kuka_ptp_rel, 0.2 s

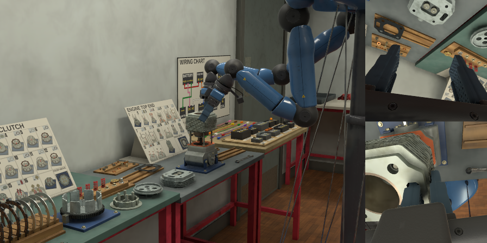R joints -33 44 58 6 -98 18, 583 136 1019, 0 13 -99, 27 -95 -12, 15. L joints 32 -15 143 0 -97 5, 362 391 1064, 44 27 -86, -58 81 -5, 68. Torso joints 783. Base. Camera -901 1708 1349, 72 -68 -17, -69 -73 0

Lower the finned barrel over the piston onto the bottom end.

R: PTP_REL {A1 0.01, A2 -0.01, A3 -0.98, A4 -0.01, A5 0.93, A6 -0.12}
R: GRIP(8.3)
L: PTP_REL {A1 0.01, A2 0.15, A3 -0.18, A4 0.01, A5 -0.02, A6 -0.01}
